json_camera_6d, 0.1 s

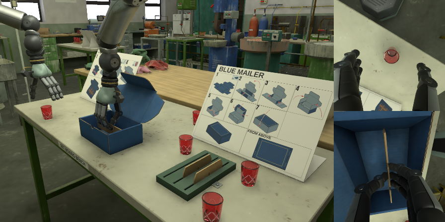R -217 50 991, -7 96 27, -73 13 -67, 0, tips 0 -10 144, 23 6 146, 0 6 146, -23 6 146. L -554 -68 1195, 8 96 27, -92 -3 38, 126, tips 0 75 145, 23 -74 146, 0 -74 147, -23 -74 146. Base. Camera 1220, -1 -94 -33
{"right": {"position": [-0.217, 0.050, 0.991], "rotation": [0.676, 0.245, -0.695, -0.733, 0.132, -0.667], "gripper": 0.000, "thumb": [0.000, -0.010, 0.144], "index": [0.023, 0.006, 0.146], "middle": [0.000, 0.006, 0.146], "ring": [-0.023, 0.006, 0.146]}, "left": {"position": [-0.554, -0.068, 1.195], "rotation": [-0.378, 0.279, -0.883, -0.923, -0.033, 0.384], "gripper": 0.126, "thumb": [0.000, 0.075, 0.145], "index": [0.023, -0.074, 0.146], "middle": [0.000, -0.074, 0.147], "ring": [-0.023, -0.074, 0.146]}, "base": [0.000, 0.000, 0.000]}

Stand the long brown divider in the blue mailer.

{"right": {"position": [-0.216, 0.058, 0.995], "rotation": [0.676, 0.243, -0.695, -0.732, 0.119, -0.671], "gripper": 0.000, "thumb": [0.000, 0.000, 0.139], "index": [0.023, 0.001, 0.144], "middle": [0.000, -0.001, 0.143], "ring": [-0.023, 0.001, 0.144]}, "left": {"position": [-0.554, -0.068, 1.195], "rotation": [-0.378, 0.279, -0.883, -0.923, -0.033, 0.384], "gripper": 0.126, "thumb": [0.000, 0.075, 0.145], "index": [0.023, -0.074, 0.146], "middle": [0.000, -0.074, 0.147], "ring": [-0.023, -0.074, 0.147]}, "base": [0.000, 0.000, 0.000]}
